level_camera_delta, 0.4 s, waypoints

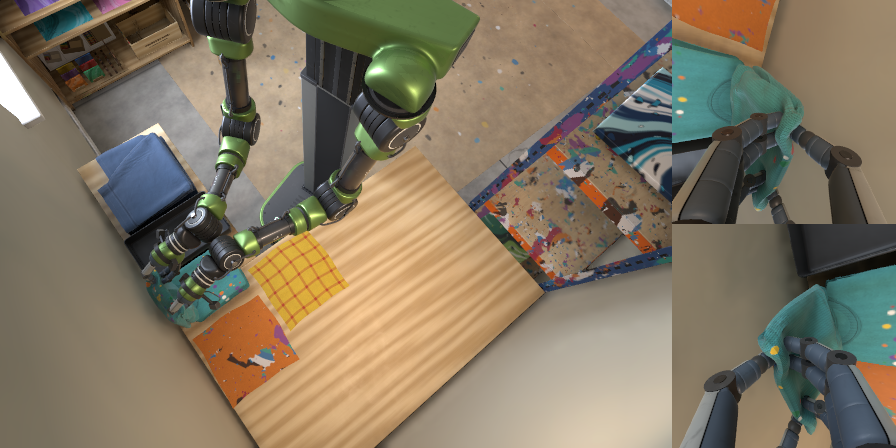R -426 1198 196, -43 78 -45, 74 59 32, 2, tips 0 -12 145, 12 7 145, -12 7 146. L -359 1198 119, -52 78 -35, -44 -59 -67, 1, tips 0 11 145, 12 -8 146, -12 -7 146. Base. Camera 1399, 7 95 30, 100 -7 0

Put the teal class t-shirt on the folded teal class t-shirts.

R600593582490502509498t500525486i500483492m500480490 L599593582492497511499t500474485i500521490m500519490
